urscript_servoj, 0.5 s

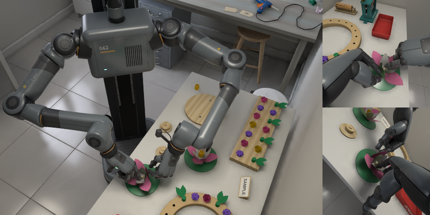R joints 44 54 -58 119 51 -62 8, 531 -67 42, 10 -18 -98, 50 86 -11, 72, tips 17 -13 122, 29 107 123, 6 44 75, -13 40 67. L joints 66 61 -79 91 -75 43 -141, 536 43 63, -41 -50 -76, -91 18 38, 0, tips 17 -37 123, 24 -55 124, 6 -44 75, -13 -40 67. Torso joints 604. Base. Camera 1092 -36 1069, -64 13 -75, 21 98 0
servoj([0.7721, 0.9349, -1.0096, 2.0762, 0.8893, -1.0797, 0.1410]) # right
rq_move(63) # right
set_thumb([0.017, -0.013, 0.122]) # right
set_index([0.029, 0.107, 0.123]) # right
set_middle([0.006, 0.044, 0.075]) # right
set_ring([-0.013, 0.040, 0.067]) # right
servoj([1.1555, 1.0711, -1.3812, 1.5797, -1.3150, 0.7467, -2.4650]) # left
rq_move(255) # left
set_thumb([0.017, -0.037, 0.123]) # left
set_index([0.024, -0.055, 0.124]) # left
set_middle([0.006, -0.044, 0.075]) # left
set_ring([-0.013, -0.040, 0.067]) # left
set_torso([0.604])
set_base([0.000, 0.000, 0.0000])

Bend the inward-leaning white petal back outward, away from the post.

servoj([0.7795, 0.9259, -1.0212, 2.0619, 0.8938, -1.0937, 0.1364]) # right
rq_move(65) # right
set_index([0.029, 0.104, 0.124]) # right
servoj([1.0842, 1.0741, -1.3338, 1.4967, -1.2798, 0.7301, -2.7287]) # left
set_thumb([0.017, -0.036, 0.124]) # left
set_index([0.025, -0.057, 0.125]) # left
set_base([0.000, 0.000, -0.0001])
